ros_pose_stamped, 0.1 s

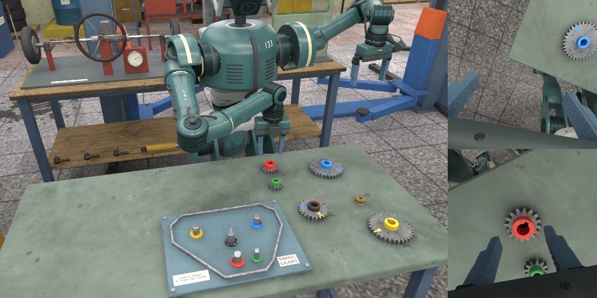R 268 9 925, 0 0 -100, 34 94 0, 56. L 279 362 1128, 0 0 -100, 0 -100 0, 110. Base. Camera 1184 -526 1572, -79 32 -52, 38 93 -1
right_pose: {position: {x: 0.2681, y: 0.0090, z: 0.9247}, orientation: {x: 0.173, y: 0.985, z: -0.001, w: 0.001}}
right_gripper: {position: 0.0559}
left_pose: {position: {x: 0.2787, y: 0.3617, z: 1.1276}, orientation: {x: -1.000, y: 0.000, z: 0.000, w: 0.000}}
left_gripper: {position: 0.1100}
base: {forward: 0.0000, left: 0.0000, turn_left: 0.000}

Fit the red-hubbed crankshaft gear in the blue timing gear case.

right_pose: {position: {x: 0.2696, y: 0.0088, z: 0.9197}, orientation: {x: 0.173, y: 0.985, z: 0.001, w: 0.000}}
base: {forward: -0.0001, left: 0.0000, turn_left: 0.000}
